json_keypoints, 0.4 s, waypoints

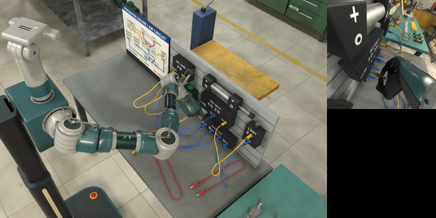R 651 -191 171, 39 7 -92, 0 -100 -8, 0, tips 18 35 106, 19 56 108, 6 46 63, -10 43 55, -22 42 51. Base. Camera -76 -871 1277, 41 53 -74, 79 -61 0
{"arm": {"points": [603.5, -199.3, 281.3, 650.7, -180.5, 172.1, 650.8, -200.9, 170.6], "thumb": [18.0, 35.3, 105.8], "index": [18.6, 56.0, 107.8], "middle": [6.5, 45.5, 62.8], "ring": [-10.1, 43.1, 55.2], "little": [-22.3, 42.2, 50.8]}, "base": [0.0, 0.0, 0.000]}

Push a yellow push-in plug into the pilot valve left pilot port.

{"arm": {"points": [632.0, -196.2, 286.9, 671.8, -178.0, 174.8, 671.6, -198.0, 173.2], "thumb": [18.4, 44.2, 100.9], "index": [20.2, 47.9, 102.9], "middle": [6.5, 45.5, 62.9], "ring": [-10.6, 42.8, 55.3], "little": [-21.4, 41.6, 50.7]}, "base": [0.1, 0.0, 0.000]}
